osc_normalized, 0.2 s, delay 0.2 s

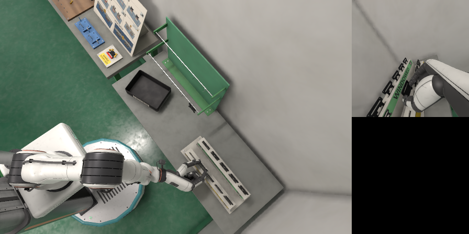R 575 -372 79, 90 -3 -44, -3 -100 1, 18, tips 22 38 177, 22 93 179, 9 63 94, -14 59 84, -31 58 76. Base. Camera 434 -340 1186, 18 22 -96, 79 -61 0

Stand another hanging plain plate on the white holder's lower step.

[-0.005, 0.005, -0.037, -0.009, -0.001, 0.000, 0.95, 0.000, 0.000, 0.000, 0.000, 0.000, 0.000, 0.000, 0.000, 0.000, 0.000, 0.000, 0.000, 0.000, 0.000, 0.000, 0.000, 0.000, 0.000]
